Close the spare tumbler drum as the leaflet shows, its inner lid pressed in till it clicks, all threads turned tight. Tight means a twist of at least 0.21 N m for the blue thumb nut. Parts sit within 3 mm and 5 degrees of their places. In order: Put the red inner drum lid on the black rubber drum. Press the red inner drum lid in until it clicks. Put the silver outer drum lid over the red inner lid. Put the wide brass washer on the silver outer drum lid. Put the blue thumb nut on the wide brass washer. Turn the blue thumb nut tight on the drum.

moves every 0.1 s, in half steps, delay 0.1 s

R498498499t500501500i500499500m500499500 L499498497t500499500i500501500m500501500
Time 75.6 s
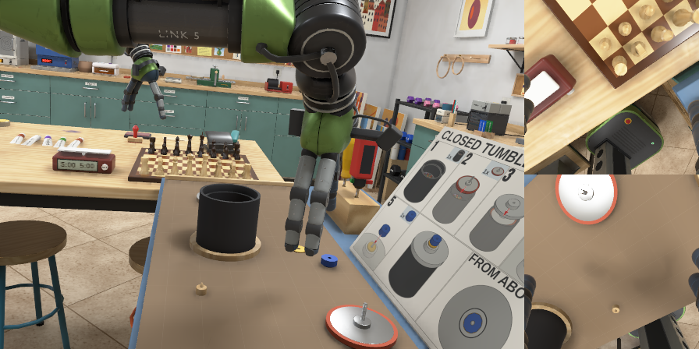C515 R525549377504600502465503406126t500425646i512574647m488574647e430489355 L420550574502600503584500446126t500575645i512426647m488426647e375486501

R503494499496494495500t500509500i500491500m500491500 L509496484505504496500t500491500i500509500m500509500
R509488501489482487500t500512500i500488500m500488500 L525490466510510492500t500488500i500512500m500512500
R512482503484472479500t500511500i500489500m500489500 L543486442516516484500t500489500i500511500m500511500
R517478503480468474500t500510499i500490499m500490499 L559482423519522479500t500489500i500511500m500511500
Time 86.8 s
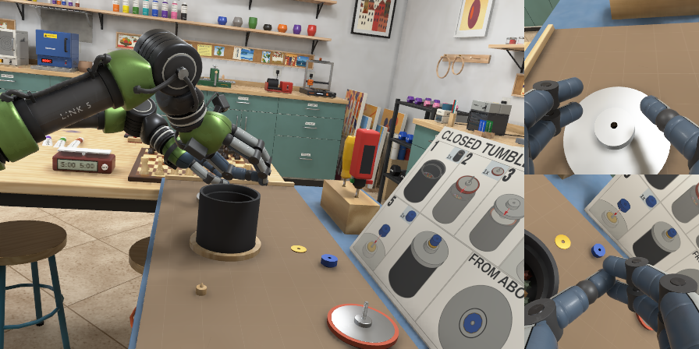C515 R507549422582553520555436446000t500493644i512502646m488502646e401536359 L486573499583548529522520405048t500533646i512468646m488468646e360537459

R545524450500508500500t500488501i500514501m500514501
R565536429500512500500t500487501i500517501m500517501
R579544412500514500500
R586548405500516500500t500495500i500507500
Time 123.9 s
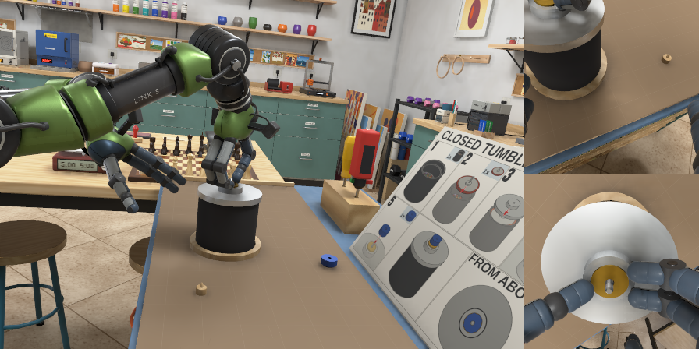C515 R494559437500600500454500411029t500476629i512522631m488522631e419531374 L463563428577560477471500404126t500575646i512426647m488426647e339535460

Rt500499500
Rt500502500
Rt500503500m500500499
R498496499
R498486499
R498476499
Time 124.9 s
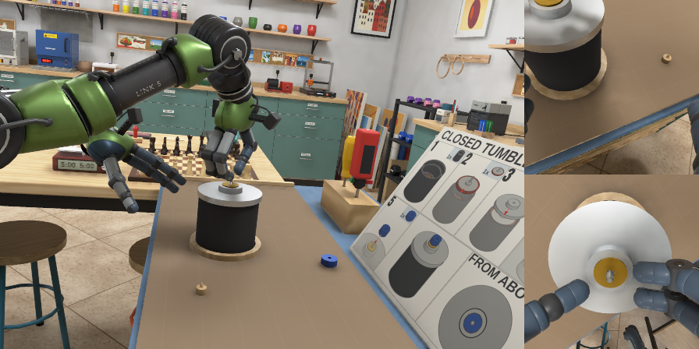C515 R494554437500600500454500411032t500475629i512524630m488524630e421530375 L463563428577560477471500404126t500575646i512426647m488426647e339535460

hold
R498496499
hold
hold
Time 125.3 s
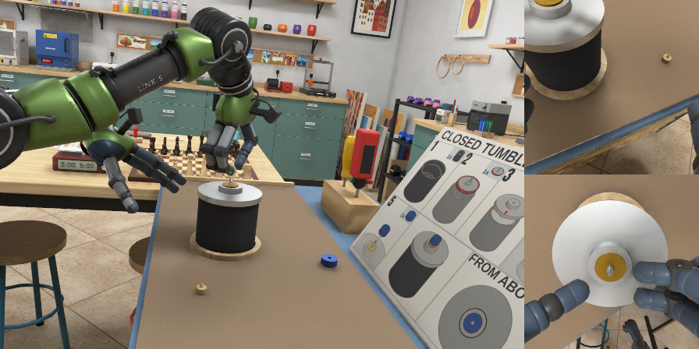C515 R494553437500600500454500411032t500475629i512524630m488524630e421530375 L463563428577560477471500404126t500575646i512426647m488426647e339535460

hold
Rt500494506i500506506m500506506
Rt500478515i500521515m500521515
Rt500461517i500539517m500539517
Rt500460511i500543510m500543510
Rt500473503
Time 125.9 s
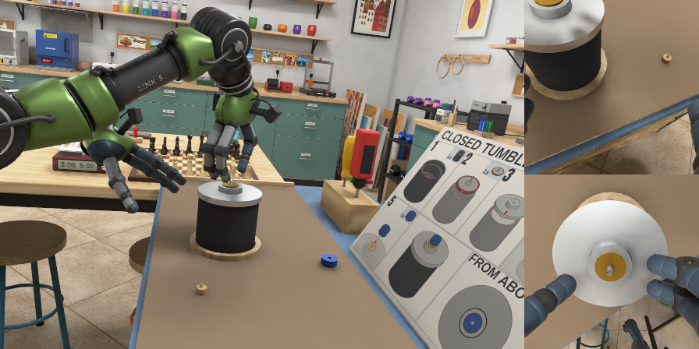C515 R494553437500600500454500411087t500447646i512551647m488551647e421530375 L463563428577560477471500404126t500575646i512426647m488426647e339535460

Rt500485498i500515498m500515498
hold
hold
R525498494500504500500t500504500i500496500m500496500
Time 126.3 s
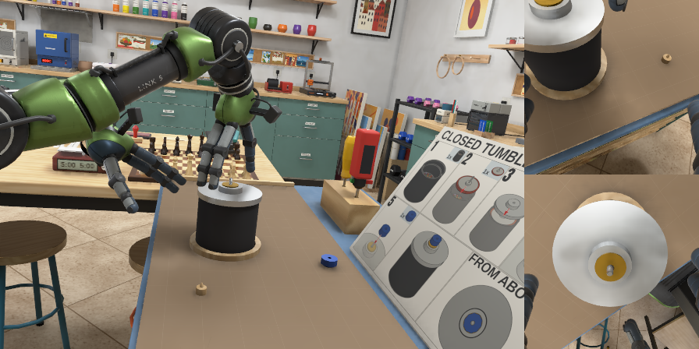C515 R494553437500600500454500411126t500426646i512574646m488574646e421530375 L463563428577560477471500404126t500575646i512426647m488426647e339535460

R553500489500508500500t500512500i500487500m500487500
R587504482500512500500t500512500
R609510476500516500500t500511500i500489500m500489500
R620522473500520500500t500511500i500489500m500489500
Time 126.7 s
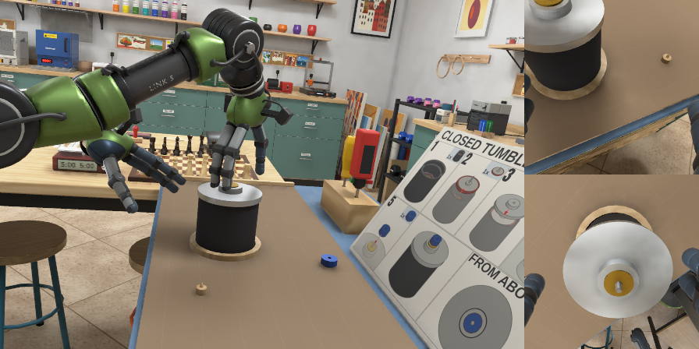C515 R503553436500600500450500413108t500437646i512562647m488562647e428527377 L463563428577560477471500404126t500575646i512426647m488426647e339535460

R623536472500520500500t500511500i500488500m500488500
R618554472501522498500t500511500i500488500m500488500
R613568474501520498500t500511500i500488500m500488500
R605578476501520498500t500511500i500488500m500488500
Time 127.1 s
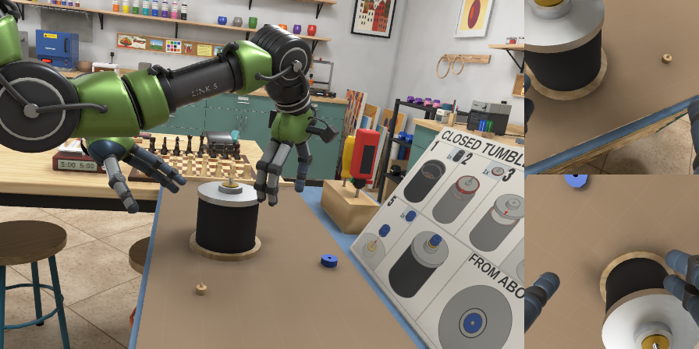C515 R523560432499600500441499420082t500449646i512549647m488549647e440520378 L463563428577560477471500404126t500575646i512426647m488426647e339535460

R594580479499518497500t500511500i500488500m500488500
R578572481499516497500t500511500i500488500m500488500
R559558486499514497500t500512500i500488500m500488500
R536536491t500505500i500498500m500498500
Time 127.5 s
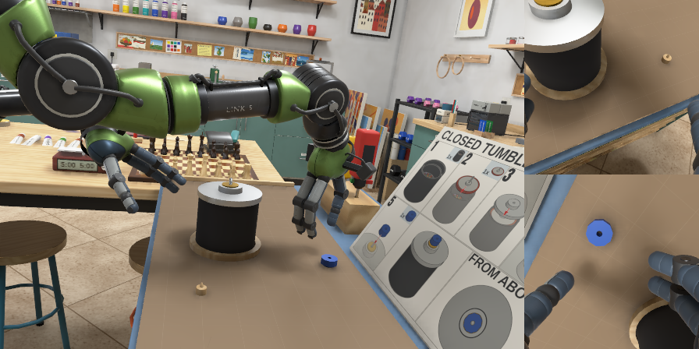C515 R538572429499600500433499426056t500462646i512535647m488535647e449513380 L463563428577560477471500404126t500575646i512426647m488426647e339535460

Rt500505499i500496499m500496499
Rt500504500i500496500m500496500
R498500499501500498500t500503500i500497500m500497500
R498500499t500506499i500496500m500496500
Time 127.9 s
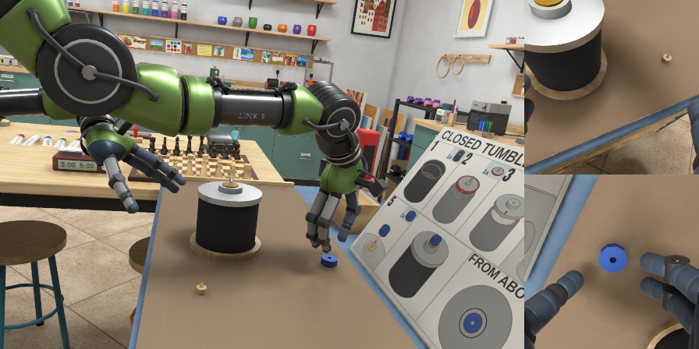C515 R542575428499600500431499428043t500469646i512530646m488530646e451511380 L463563428577560477471500404126t500575646i512426647m488426647e339535460

Rt500502500i500499500m500499500
R498502499t500505499i500497500m500497500
R500520500t500499500i500499500m500499500
R500538500t500499500
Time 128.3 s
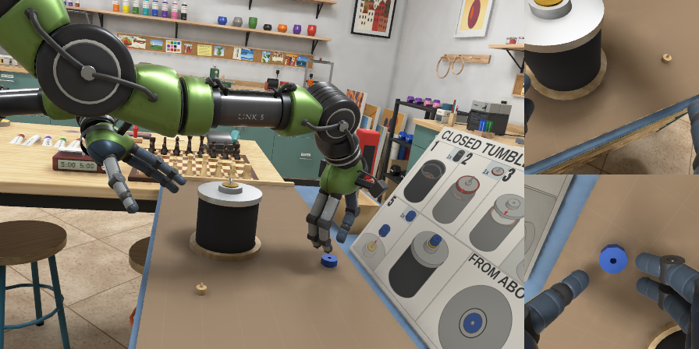C515 R542576428500600500431500428037t500473645i512527647m488527646e451511380 L463563428577560477471500404126t500575646i512426647m488426647e339535460

R500546500
R500542500t500504500i500496500m500496500
R500528500i500495500m500495500
R498516499
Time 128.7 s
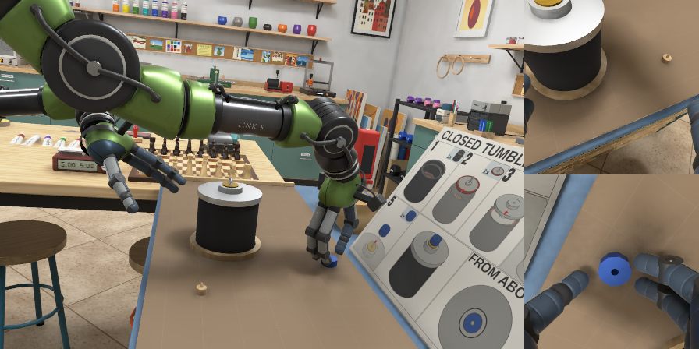C515 R542583428499600500431500428035t500474645i512526646m488525646e453509381 L463563428577560477471500404126t500575646i512426647m488426647e339535460

Rt500504500i500495500m500495500
Rt500504500i500495500m500495500
R498500499t500504500i500495500m500495500
Rt500504500i500495500m500495500
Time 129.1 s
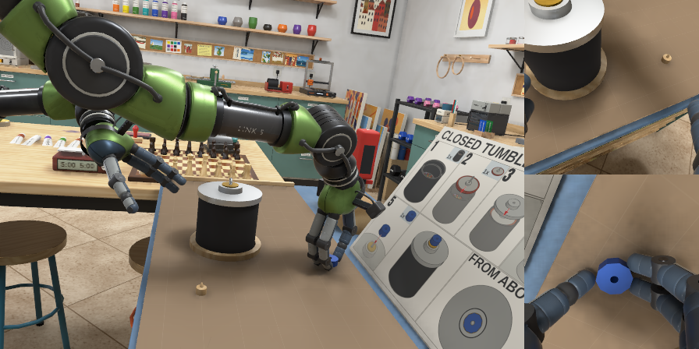C515 R542584428500600500431500428024t500479645i512520647m488520647e453509381 L463563428577560477471500404126t500575646i512426647m488426647e339535460

Rt500499500i500495500m500498500
Rt500502499i500498499m500498499
Rt500506498i500495498m500495498
R498494499t500511496i500492497m500493497e502492501 L498492499e503494499
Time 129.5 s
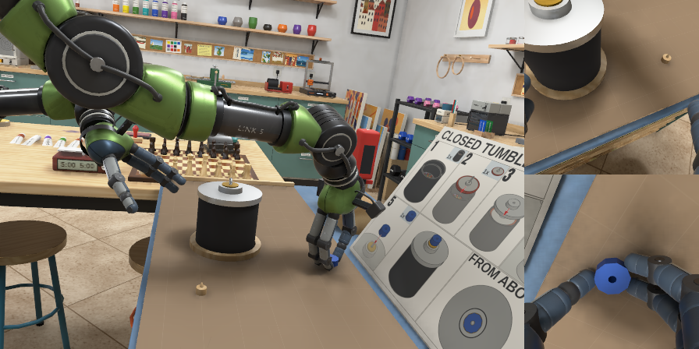C515 R542584428500600500431500428023t500479645i512519647m488518647e453509381 L463563428577560477471500404126t500575646i512426647m488426647e339535460

R498480499e502480501 L498480499e501480498
R498462499t500510497m500492498e502462501 L498464499e501464498
R498446499i500492498e502450501 L498448499e503452499
R497432498e500446500 L498434499e503446499
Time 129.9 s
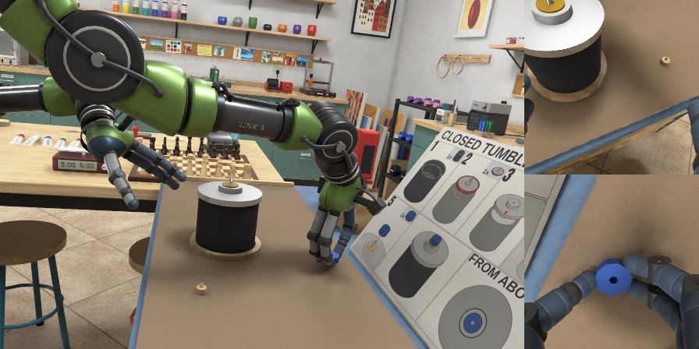C515 R543581428500600500431500428020t500481644i512518646m488518646e453505381 L463560428577560477471500404126t500575646i512426647m488426647e339530460

R497430498e500444500 L498430499e503444499
R497434498e500442500 L498434499e503444499
R498440499e503440502 L498440499e503444499
R498442499e503440502 L498444499e503444499
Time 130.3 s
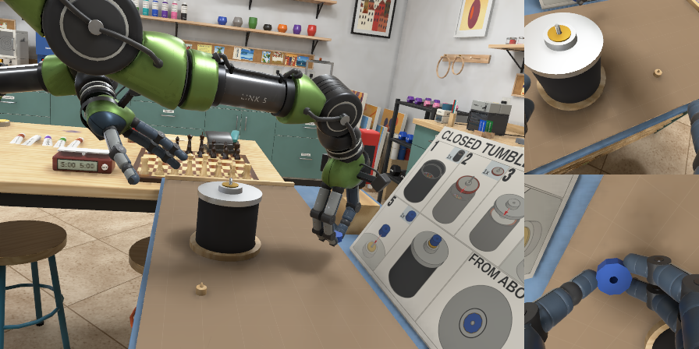C515 R542570428500600500431500428020t500481645i512518647m488518647e453496381 L463549428577560477471500404126t500575646i512426647m488426647e339521460

R497442501e503440502 L497444501e503444499
R497440501e503440502 L497442501e503444499
R497442501e503440502 L497444501e503444499
R498444499e503440502 L498444499e503444499
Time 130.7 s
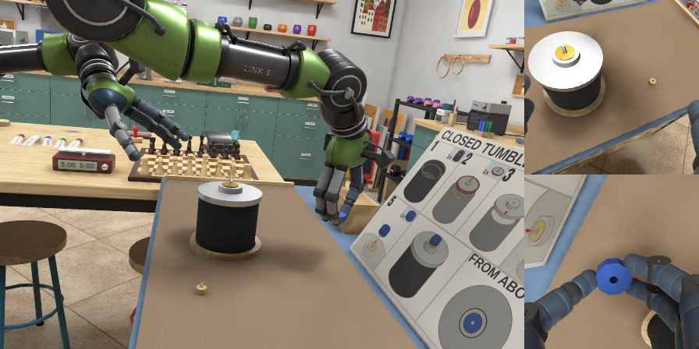C515 R542561428500600500431500428020t500481645i512518647m488518647e453487381 L463540428577560477471500404126t500575646i512426647m488426647e339512460

R498444499e503440502 L498446499e503444499
R498444499e503440502 L498446499e503444499
R498448499e503440502 L498450499e503444499
R498460499e505444503 L498462499e501450498
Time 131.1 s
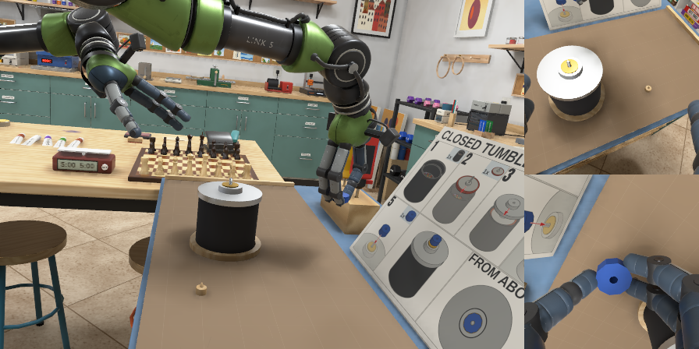C515 R542553428500600500431500428020t500481645i512518647m488518647e453478381 L463531428577560477471500404126t500575646i512426647m488426647e339503460

Re505460503 L498476499e501468498
hold
hold
hold
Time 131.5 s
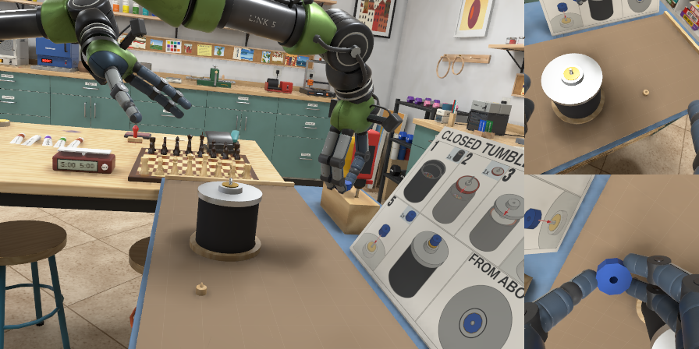C515 R542549428500600500431500428020t500481645i512518647m488518647e453473381 L463528428577560477471500404126t500575646i512426647m488426647e339499460

hold
R473496503500486500500
R448494509500472500500
R426496512500460500500 L497498498
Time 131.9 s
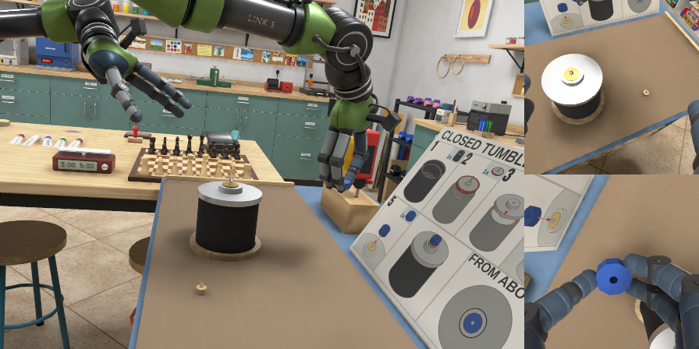C515 R540549429500600500435500424020t500481645i512518647m488518647e451476380 L463528428577560477471500404126t500575646i512426647m488426647e339499460

R418494512500454500500
R416494513500452500500
R415494515500450500500
R414496517500450500500
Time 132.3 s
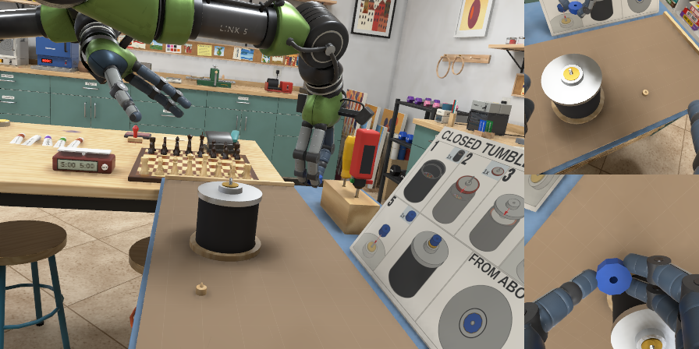C515 R527548431500600500457500410020t500481645i512518647m488518647e441484377 L463527428577560477471500404126t500575646i512426647m488426647e339499460

R415496515502450501500
R413496514502452501500
R413494514499452502500
R413494514499450502500
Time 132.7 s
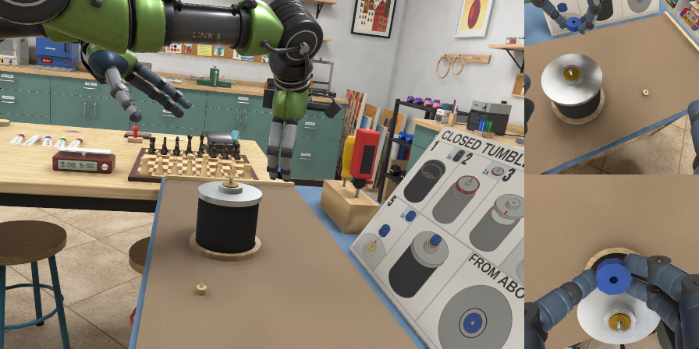C515 R513548433501600500483500401020t500481645i512518647m488518647e433489375 L463527428577560477471500404126t500575646i512426647m488426647e339499460

R415494515499450502500
R415496515502450501500
R416496516502452501500
R423496513500456500500
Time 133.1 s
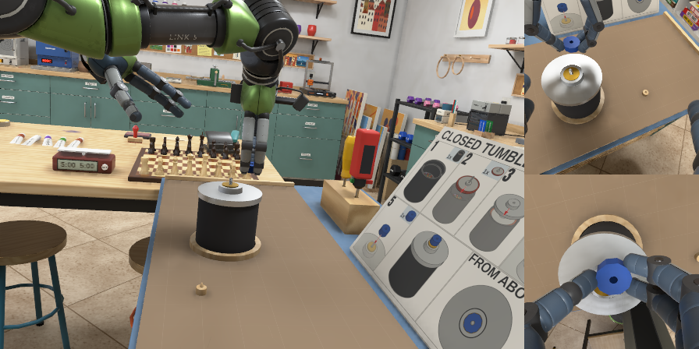C515 R499547436501600500511500401020t500481645i512518647m488518647e426492374 L463527428577560477471500404126t500575646i512426647m488426647e339499460

R434496510499462502500
R454496508499474502500
hold
hold
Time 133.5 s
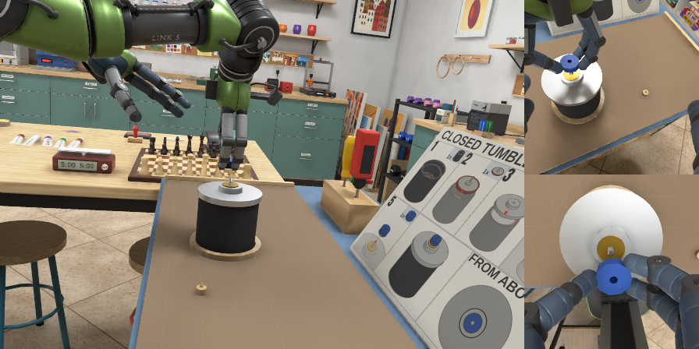C515 R491547437500600500528500404020t500481645i512518647m488518647e423494374 L463527428577560477471500404126t500575646i512426647m488426647e339499460

Rt500508498i500491497m500492497
hold
hold
R511510502
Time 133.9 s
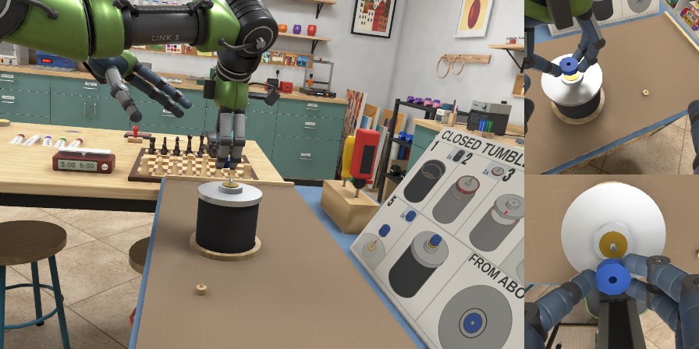C515 R491547437500600500528500404020t500480645i512518646m488517646e423494374 L463527428577560477471500404126t500575646i512426647m488426647e339499460

R521522503
R522528502
R513530501
R506528501
